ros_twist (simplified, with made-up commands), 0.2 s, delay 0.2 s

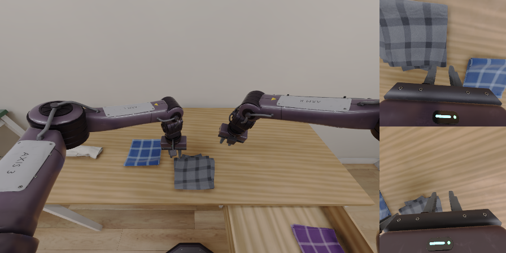R 569 -176 937, 26 9 -96, -23 -96 -15, 30. L 529 68 886, 0 0 -100, 0 100 0, 30. Base. Head 0 45. Camera 138 -1 1480, 70 0 -71, 0 -100 0

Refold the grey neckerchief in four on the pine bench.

right_twist: {linear: {x: 0.000, y: 0.000, z: 0.000}, angular: {x: 0.00, y: 0.00, z: 0.00}}
right_gripper: {position: 0.030}
left_twist: {linear: {x: 0.002, y: -0.003, z: -0.075}, angular: {x: 0.00, y: 0.00, z: 0.00}}
left_gripper: {position: 0.039}
cmd_vel: {linear: {x: 0.000, y: 0.000}, angular: {z: 0.00}}
head: {pan: 0.00, tilt: 0.00}
